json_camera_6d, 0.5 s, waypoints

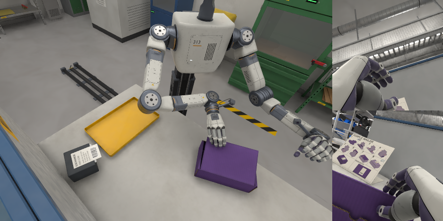R 257 148 772, 16 98 12, -15 15 -98, 28, tips 16 29 126, 21 71 125, 4 74 125, -13 75 122, -28 72 110. L 497 156 607, -86 46 -24, -1 44 90, 27, tips 15 -26 124, 21 -68 125, 4 -68 126, -13 -69 122, -27 -71 109. Base. Camera 1663, 8 -66 -74
{"right": {"position": [0.257, 0.148, 0.772], "rotation": [0.976, -0.140, -0.167, -0.146, 0.147, -0.978], "gripper": 0.028, "thumb": [0.016, 0.029, 0.126], "index": [0.021, 0.071, 0.125], "middle": [0.004, 0.074, 0.125], "ring": [-0.013, 0.075, 0.122], "little": [-0.028, 0.072, 0.110]}, "left": {"position": [0.497, 0.156, 0.607], "rotation": [-0.515, -0.772, 0.373, -0.011, 0.441, 0.897], "gripper": 0.027, "thumb": [0.015, -0.026, 0.124], "index": [0.021, -0.068, 0.125], "middle": [0.004, -0.068, 0.126], "ring": [-0.013, -0.069, 0.122], "little": [-0.027, -0.071, 0.109]}, "base": [0.000, 0.000, 0.000]}

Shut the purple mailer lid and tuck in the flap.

{"right": {"position": [0.256, 0.157, 0.787], "rotation": [0.981, -0.139, -0.133, -0.128, 0.042, -0.991], "gripper": 0.013, "thumb": [0.016, 0.036, 0.125], "index": [0.021, 0.070, 0.125], "middle": [0.004, 0.070, 0.124], "ring": [-0.013, 0.074, 0.121], "little": [-0.028, 0.072, 0.110]}, "left": {"position": [0.496, 0.156, 0.607], "rotation": [-0.515, -0.772, 0.373, -0.011, 0.441, 0.897], "gripper": 0.027, "thumb": [0.016, -0.025, 0.124], "index": [0.022, -0.067, 0.126], "middle": [0.004, -0.068, 0.125], "ring": [-0.013, -0.068, 0.122], "little": [-0.027, -0.071, 0.109]}, "base": [0.000, 0.000, 0.000]}
